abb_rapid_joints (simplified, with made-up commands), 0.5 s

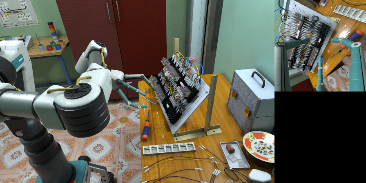R joints 99 23 -92 124 -138 94 100, 568 35 160, 76 6 -65, -65 2 -76, 81, tips 0 -47 199, 41 23 200, -40 23 200. Torso joints 263. Base. Camera 562 -655 672, -4 82 -57, 99 -2 -11
MoveAbsJ [98.7,23.4,-92.0,123.9,-138.5,93.6,99.7], v10, fine, tool0;
g_MoveTo 80.7;
Set_thumb [0.0,-46.9,199.0];
Set_index [40.6,23.3,199.6];
Set_middle [-40.3,23.5,199.8];
Set_torso [262.8];
Set_base [0.0,0.0,0.0];

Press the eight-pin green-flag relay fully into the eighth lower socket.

MoveAbsJ [99.7,25.7,-90.2,123.5,-135.6,93.5,98.7], v50, fine, tool0;
g_MoveTo 81.0;
Set_thumb [0.0,-47.1,199.0];
Set_index [40.9,23.4,199.6];
Set_middle [-40.7,23.6,199.8];
Set_base [-0.1,0.0,0.0];
